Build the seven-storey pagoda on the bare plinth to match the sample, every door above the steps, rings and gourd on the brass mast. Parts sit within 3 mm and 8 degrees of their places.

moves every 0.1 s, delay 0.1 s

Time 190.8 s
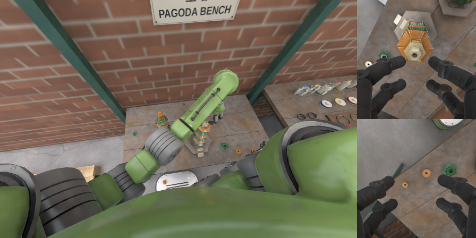C561 R613658284500600500411500546057t518463646i518536647m482536646r482464647e545616254 L535641329500600500433500574030t519523646i518478646m482478646r482522646e482595276

hold
B500498499
B501490495
L500500499 B502480491
B503470486
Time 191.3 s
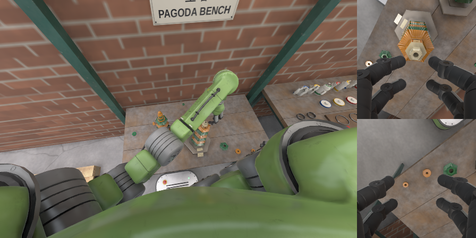C561 R614658284500600500411500546057t518463646i518536647m482536646r482464647e547616254 L536640329500600500433500575030t519523646i518478646m482478646r482522646e484596277

B503462482
B503454479
B504450477
B504448475
B504449475
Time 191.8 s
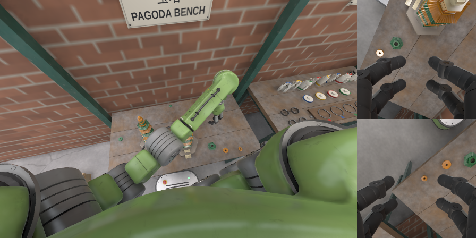C561 R613658284500600500411500546057t518463646i518536647m482536646r482464647e546616254 L536640329500600500433500575030t519523646i518478646m482478646r482522646e482596276

B504452477
B504456480
B503463483
B502471486
B501481491
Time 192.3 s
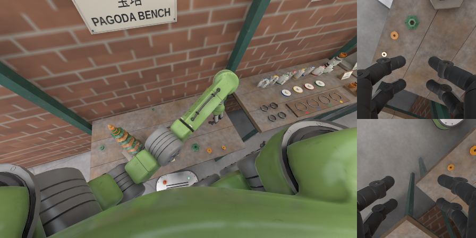C561 R613658284500600500411500546057t518463646i518536647m482536646r482464647e544616253 L535641329499600500433499575030t519523646i518478646m482478646r482522646e481596276

hold
hold
hold
hold
hold
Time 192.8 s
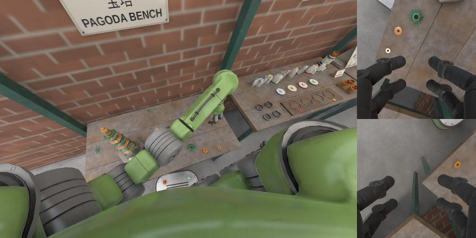C561 R613658284500600500411500546057t518463646i518536647m482536646r482464647e546616254 L535640329500600500433500575030t519523646i518478646m482478646r482522646e483596277

hold
hold
hold
hold
L497510497
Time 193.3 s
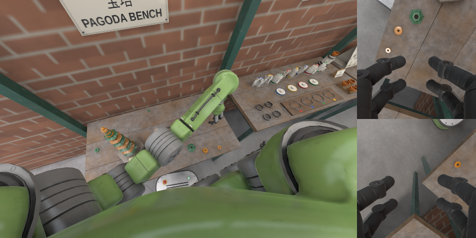C561 R613658284500600500411500546057t518463646i518536647m482536646r482464647e545616254 L535640329500600500433500575030t519523646i518478646m482478646r482522646e482596276

L495523495
L493538492
L490549489500499500500
L488558487
L487563487500498499500
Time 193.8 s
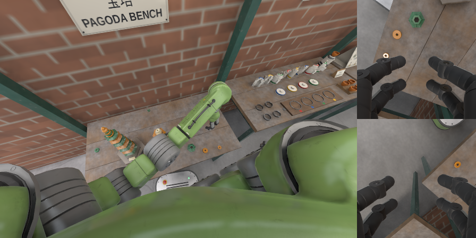C561 R613658284500600500411500546057t518463646i518536647m482536646r482464647e545616254 L533655326499600500433500574030t519523646i518478646m482478646r482522646e479605273

L486566487
L486566487501499500500
L486566487501499500500
L486565487501498499500
L487561487
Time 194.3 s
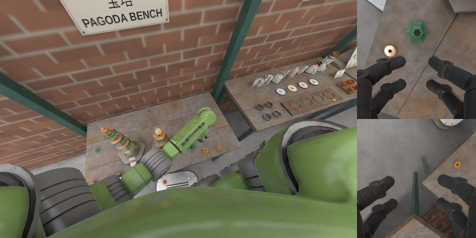C561 R613658284500600500411500546057t518463646i518536647m482536646r482464647e545616254 L526690320499600500431500573030t519523646i518478646m482478646r482522646e472622266

L487556488
L490544490
L493531493
L497515496
L498505498500499500500
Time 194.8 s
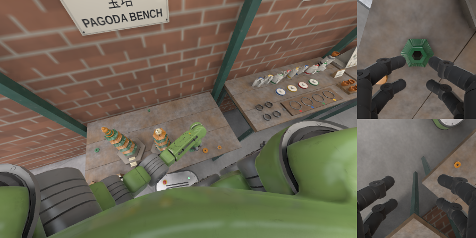C561 R613658284500600500411500546057t518463646i518536647m482536646r482464647e546616254 L520716314500600500430500572030t519523646i518478646m482478646r482522646e468630263

hold
hold
L499509500
L499519501
L499527501
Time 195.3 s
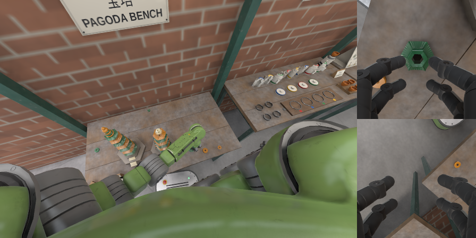C561 R613658284500600500411500546057t518463646i518536647m482536646r482464647e546616254 L520719314500600500430500571030t519523646i518478646m482478646r482522646e469630263

L499529500t500498500i500502500m500502500r500498500
L499525499t500492500i500507500m500508500r500492500
L499517500t500498500i500502500m500502500r500498500
L500509500t500492497i500512496m500512496r500488496
Lt500496500i500499500m500500501r500501500
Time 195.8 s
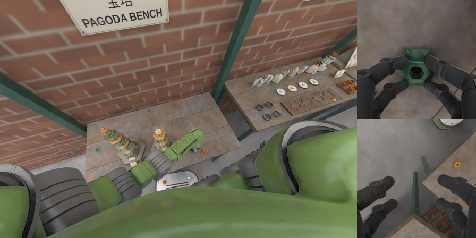C561 R613658284500600500411500546057t518463646i518536647m482536646r482464647e545616254 L520732314500600499430500571021t519518647i518481646m482482646r482518646e473630267

Lt500498500i500503500m500502500r500497500
Lt500491497i500514496m500512496r500487496
L498503499500500500500t500484492i500525489m500523489r500476489
Lt499481491i500528486m500527487r500474487
Lr500475488
Li500527488m500525488
L498501499
L498493499i500526488
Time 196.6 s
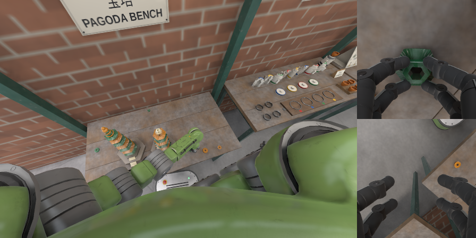C561 R613658284500600500411500546057t518463646i518536647m482536646r482464647e546616254 L520732315500600500430500571017t519516646i518483645m482485645r482515645e473630268

L499482499
L501466503500497500500
L499455506500494500500
L499446512500490500500
L499442517500487500500
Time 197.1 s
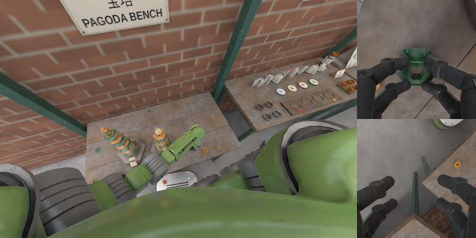C561 R613658284500600500411500546057t518463646i518536647m482536646r482464647e546616254 L520719316500600500427500568017t519516646i518484645m482485645r482515645e469630264

L500440520499485500500e501486508
L500440521499484500500
L500440522499483501500
L500440521499482501500
L501439520499482501500
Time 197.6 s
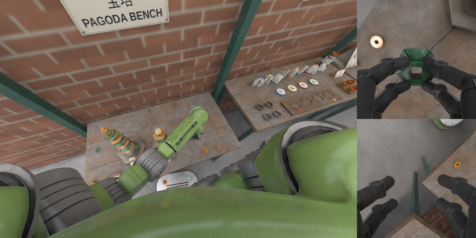C561 R613658284500600500411500546057t518463646i518536647m482536646r482464647e546616254 L520687326501600501411501546017t519516646i518484645m482485645r482515645e469621267

L501438519500482500500
L501438518500483500500
L501439518499484500500
L501442516499487500500
L501448514500490501500
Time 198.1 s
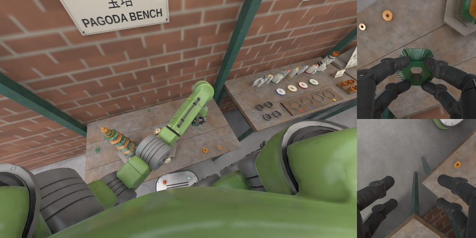C561 R613658284500600500411500546057t518463646i518536647m482536646r482464647e546616254 L520655336501600501401501516017t519516646i518484645m482485645r482515645e473604276

L500460510500493501500
L500471506500495500500
L500485503
hold
L499500499
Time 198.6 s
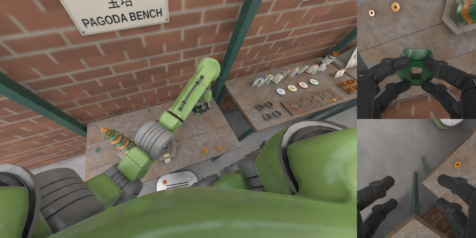C561 R613658284500600500411500546057t518463646i518536647m482536646r482464647e545616254 L521636341501600501400501503017t519516646i518484645m482485645r482515645e475591281

hold
B500500501
B496504509
B488511524
B480519541
B474524555
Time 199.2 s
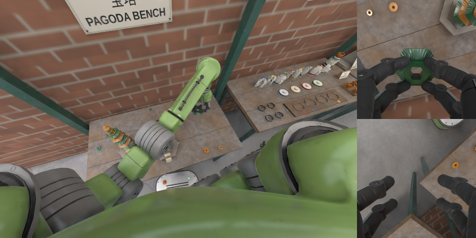C561 R612659283499600500411500546057t518463646i518536647m482536646r482464647e544616252 L520636340500600500400500503017t519516646i518484645m482485645r482515645e474591279

B470527564
B468528566
B469527563
B473524555
B480518543
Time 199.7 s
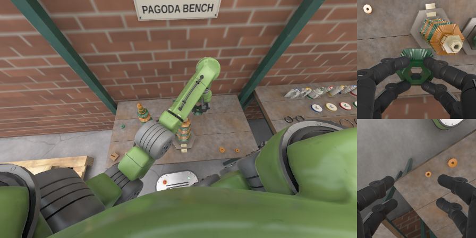C561 R613658284500600500411500546057t518463646i518536647m482536646r482464647e547616254 L521636341501600501400501504017t519516646i518484645m482485645r482515645e476591281

B488511527
hold
hold
hold
hold
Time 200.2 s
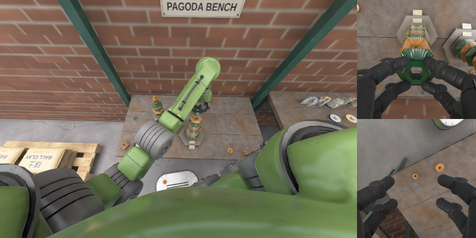C561 R613658284500600500411500546057t518463646i518536647m482536646r482464647e546616254 L521636341501600501400501504017t519516646i518484645m482485645r482515645e476591281

hold
hold
hold
hold
hold
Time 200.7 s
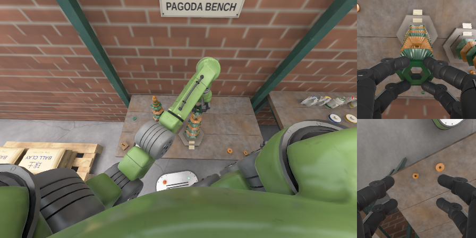C561 R613658284500600500411500546057t518463646i518536647m482536646r482464647e546616254 L521636341501600501400501504017t519516646i518484645m482485645r482515645e476591281

hold
L499510499
L499518499
L499517499
L499510499500500500500
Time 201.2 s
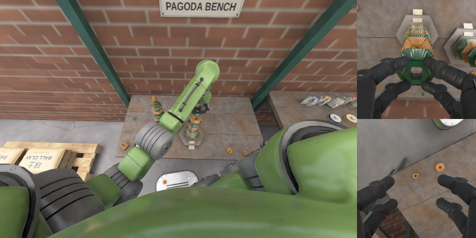C561 R613658284500600500411500546057t518463646i518536647m482536646r482464647e546616254 L521640341500600501400500503017t519516646i518484645m482485645r482515645e475593281

L499508499
L499507499
L499508499
L499510499
L499510500
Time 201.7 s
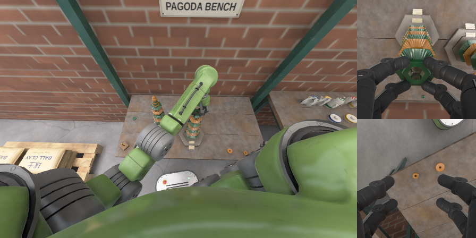C561 R613658284500600500411500546057t518463646i518536647m482536646r482464647e545616254 L521645341500600500400500504017t519516646i518484645m482485645r482515645e475596280

L499509500
L500505499
hold
hold
hold
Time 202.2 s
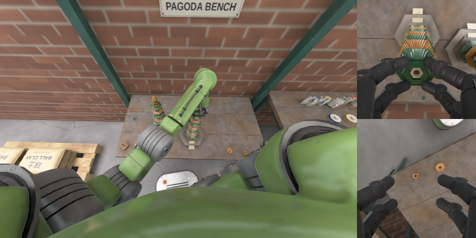C561 R613658284500600500411500546057t518463646i518536647m482536646r482464647e546616254 L521648341500600501400500503017t519516646i518484645m482485645r482515645e475598280

Lt500491496i500514495m500513495r500487495
L499500499t500501500i500501500m500501500r500499500
Li500499500m500499500r500501500
L500499499t500501500i500498500m500499500r500501500
L500491499t500501500i500498500m500498500r500501500
L499482499t500502500i500498500m500498500r500502500
L495476497t500503500i500497500m500496500r500503500
